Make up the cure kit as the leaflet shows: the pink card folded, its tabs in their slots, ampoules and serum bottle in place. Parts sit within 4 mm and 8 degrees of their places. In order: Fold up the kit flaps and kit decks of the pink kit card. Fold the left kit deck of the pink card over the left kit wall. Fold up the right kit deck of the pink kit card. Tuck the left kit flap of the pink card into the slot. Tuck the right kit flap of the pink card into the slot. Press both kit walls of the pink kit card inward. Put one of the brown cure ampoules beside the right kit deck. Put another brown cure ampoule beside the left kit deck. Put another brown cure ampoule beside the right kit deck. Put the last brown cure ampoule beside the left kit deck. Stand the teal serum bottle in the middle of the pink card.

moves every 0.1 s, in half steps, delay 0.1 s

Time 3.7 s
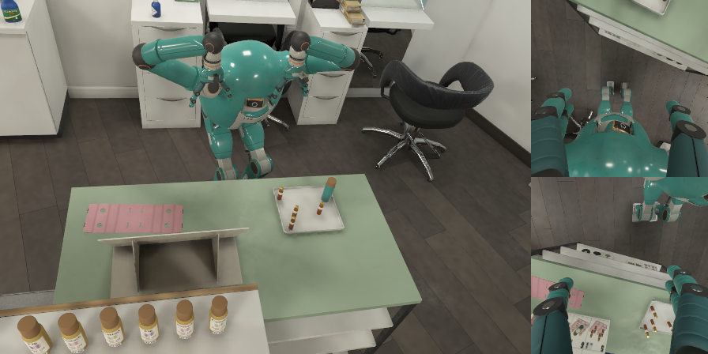C546 R481744577500600500587500549126t500425646i512574647m488574647e418719598 L557743599499600500412499452126t500575645i512426647m488426647e615717633

hold
B501499499
B503496496
B505493493
B508489489
B511485485
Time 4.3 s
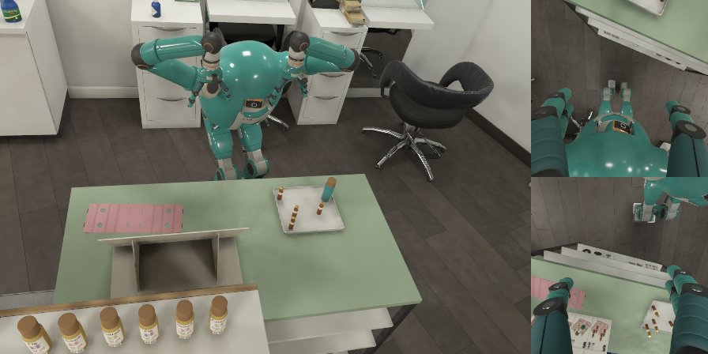C546 R477744574499600500588500547126t500425646i512574647m488574647e415719597 L554743595499600500412499453126t500575645i512426647m488426647e613717628

B513481482
B515478479
B517475475
B519472472
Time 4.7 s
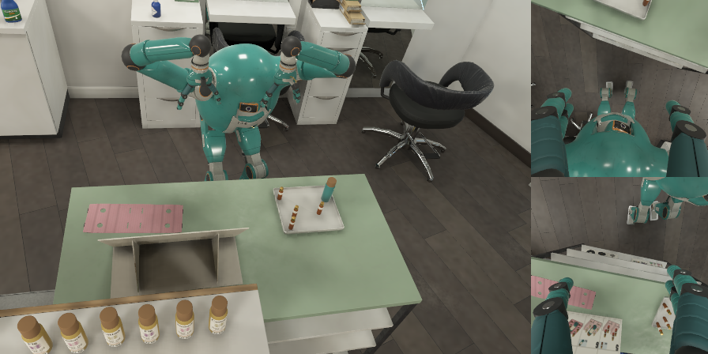C546 R465744567499600500591500541126t500425646i512574647m488574647e405719593 L543743582499600500409499459126t500575645i512426647m488426647e604717612

B521469470
B522467469
B523466467
B524464465
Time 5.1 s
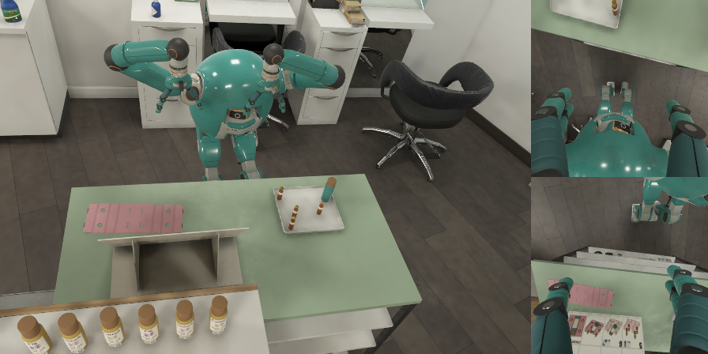C546 R446744557500600500595500532126t500425646i512574647m488574647e388719589 L525743565499600500405499468126t500575645i512426647m488426647e589717588

B525463463
B526461462
B526461462
B526461463
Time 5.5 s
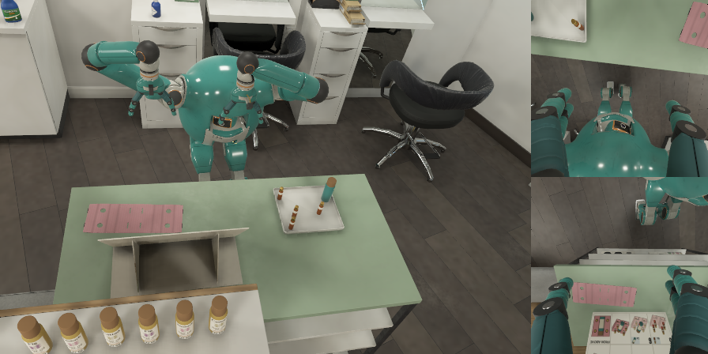C546 R423744547500600500598500521126t500425646i512574647m488574647e369719586 L502743546499600500402499479126t500575645i512426647m488426647e568717562

B526462463
B525462463
B525463464
B524465466
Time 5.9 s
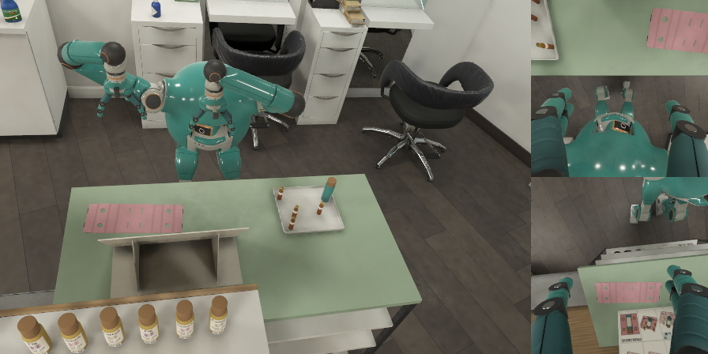C546 R401744542500600500599500511126t500425646i512574647m488574647e349719586 L480743533499600500401499489126t500575645i512426647m488426647e544717539

B523466467
B521468469
B519471471
B518473474
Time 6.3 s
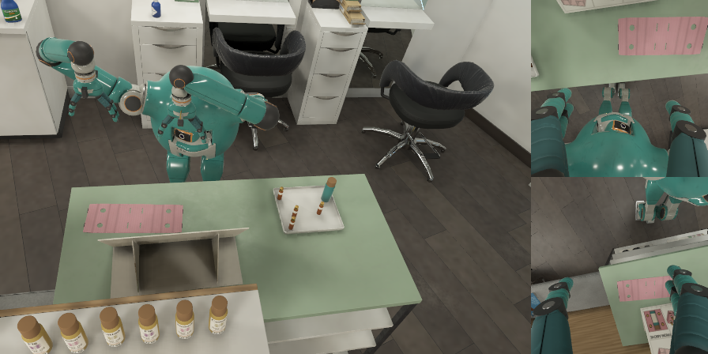C546 R380744538500600500600500501126t500425646i512574647m488574647e333719587 L457743521499600500400499499126t500575645i512426647m488426647e522717522

B517476477
B514480480
B512483483
B509487487
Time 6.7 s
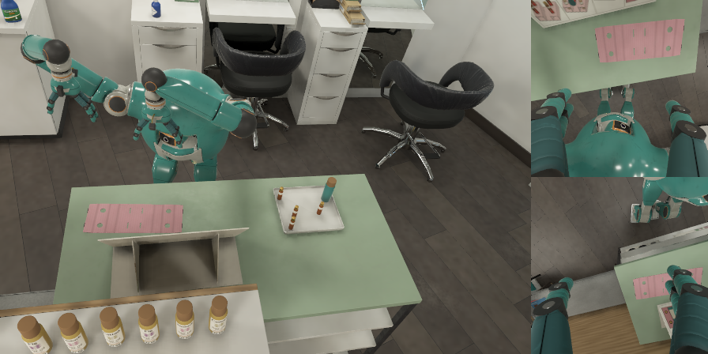C546 R365744537500600500600500494126t500425646i512574647m488574647e322719589 L440743515499600500400499506126t500575645i512426647m488426647e507717512

B507491490
B504494494
hold
hold
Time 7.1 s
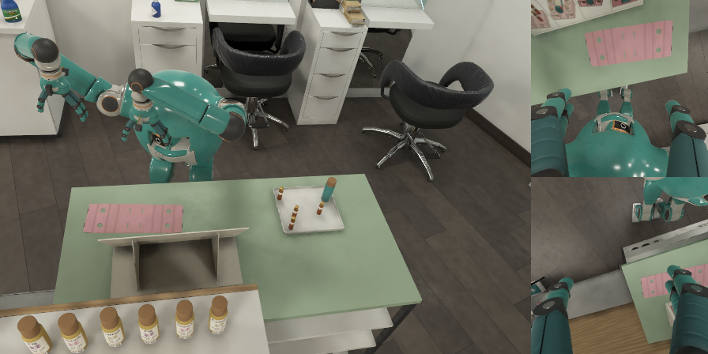C546 R359744537500600500600500492126t500425646i512574647m488574647e319719589 L434743513499600500400499509126t500575645i512426647m488426647e502717509

hold
hold
hold
hold
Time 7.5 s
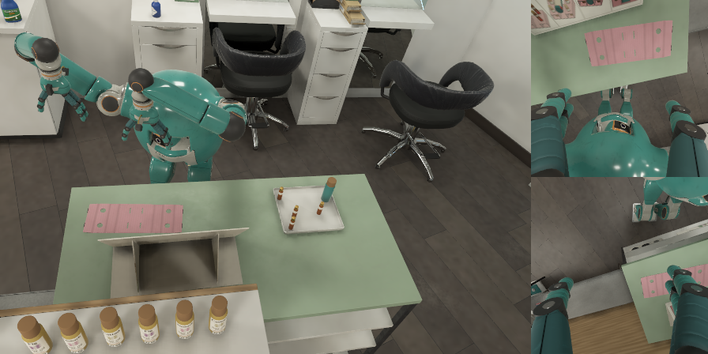C546 R359744537500600500600500492126t500425646i512574647m488574647e319719589 L435743513499600500400499508126t500575645i512426647m488426647e502717509

hold
hold
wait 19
R499502498500498500500
R496504495499494498500
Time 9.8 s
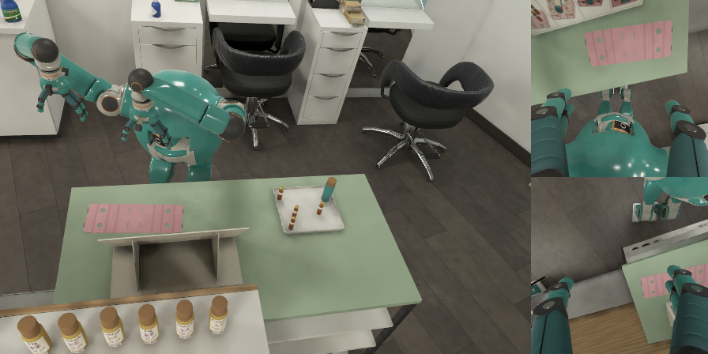C546 R359744537500600500600500493126t500425646i512574647m488574647e319719589 L435743513499600500400499508126t500575645i512426647m488426647e502717509

R493506492498490494500e494510500
R489508489497486493500e492512501
R489510487497480493500e488516498
R485514484497476493500e485520495
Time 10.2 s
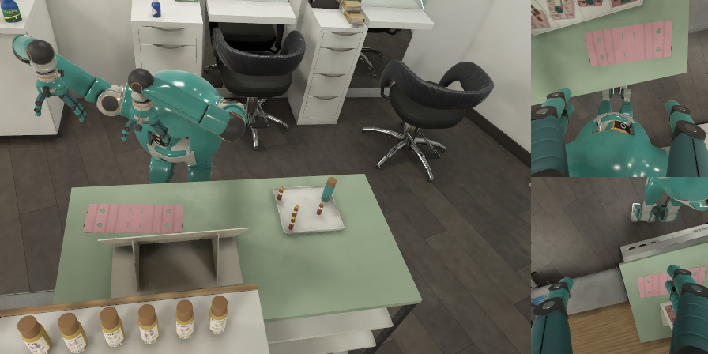C546 R357746534505600499600495506126t500425646i512574647m488574647e317722589 L435743513499600500400499508126t500575645i512426647m488426647e502717509

R483518479496472491500e484524493
R484520476494468490500e484528491
R485524474493464488500e483530490
R486526469491460488500e483532485
